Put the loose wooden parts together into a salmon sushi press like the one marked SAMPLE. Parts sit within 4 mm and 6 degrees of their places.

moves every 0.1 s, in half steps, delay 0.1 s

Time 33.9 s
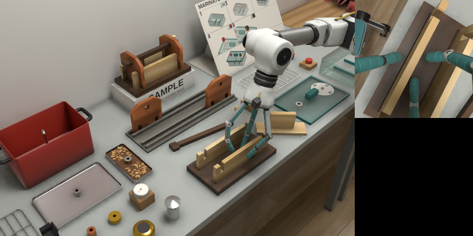C540 R537699453474593473435504576043t500472699i524514700m476514699e627645523

R451416529
R422434547
R401456560e447486495
R389472568499498502500e441490491
R385478572
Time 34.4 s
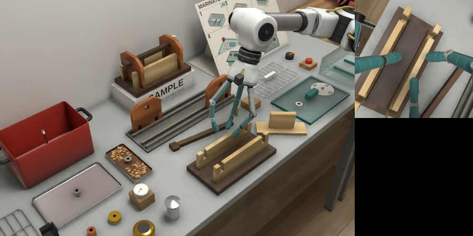C540 R524686462475593473435505576043t500472699i524514700m476514699e619641523

R385480572
R384482574
R385480572
R385480572
R385480572502500504500
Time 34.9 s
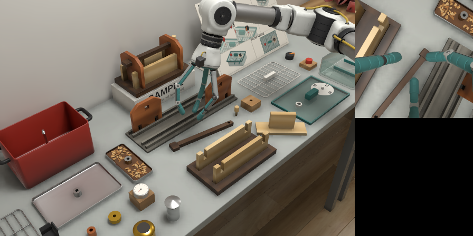C540 R500682477475592471434505575043t500472699i524514700m476514699e603639519

R385482572
R385480572
R387480571
R389482568501500503500
R407494557
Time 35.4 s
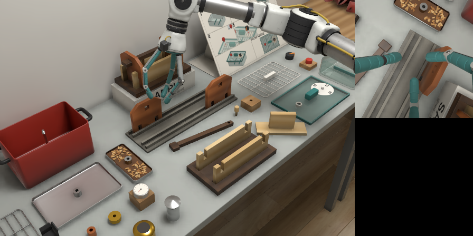C540 R477679493474592471434505575043t500472699i524514700m476514699e584635511

R436510539
R465518521503500502500
R486514508
hold
hold
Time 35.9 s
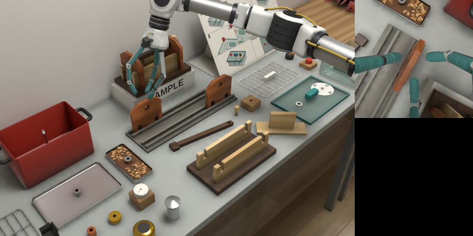C540 R466680500474592471433504574043t500472699i524514700m476514699e571633502

hold
hold
R501512498t500505500i496498500m503498500
R502524501
R502538501t500505500i496497500m503498500
R502544501t500505500i496497500m503498500
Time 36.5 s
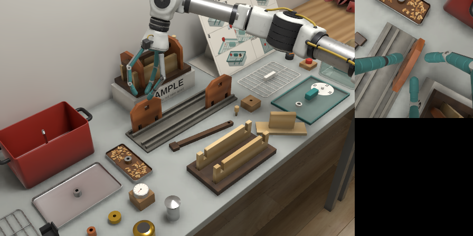C540 R466682500473592472433503574037t500476699i521512700m478513699e571634503

R501542498i496498500
R502534497t500504500i496498500m503498500
R500522496t500504500i496498500m503498501
R500510496t500504500i496498500m503498501
Rt500504500i496498500m504498500
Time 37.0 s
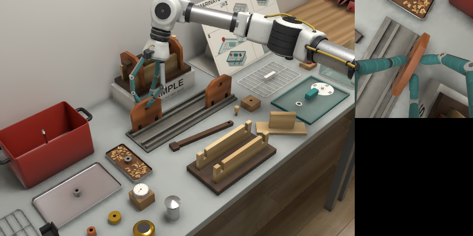C540 R466690501473592472433504574024t500482699i515509699m482510699e572638503

Rt500504500i496498500m505497500
Rt500499500i500499500m505497500
Rt500499500m504497500
Rm505497500
Rm505497500
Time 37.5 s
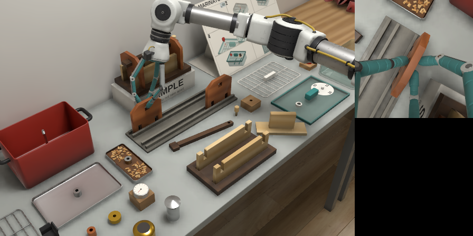C540 R466691500473592472433503574017t500484700i512507700m489507700e572639503

Rm505496500
Rm505496499
Rt500504499i496498499m504496498
Rt500511496i488493495m511492494
Rt500517494i481489492m517488491
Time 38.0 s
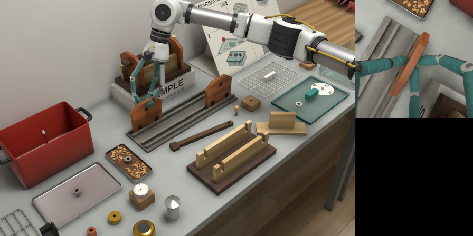C540 R466691500473592472433503574013t500483700i512507699m493505700e572639503

Rt500517494i483489492m519487490
R502484497t500517494i486490494m517486491
R502462497i487490494
R513436485502510501500m516486491
R533418463502526501500
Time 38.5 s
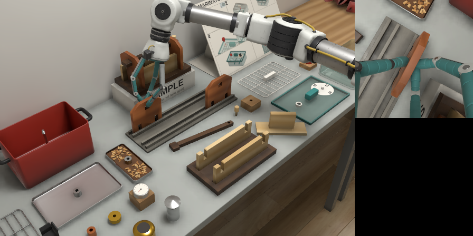C540 R466689500473592472433504574006t500485699i506505697m497505698e572638503

R558418436500546500500
R579434414497564501500
R594452397497576501500e601474556
R599464389497582501500m515485491e588470544
R601466385497582501500e563460527
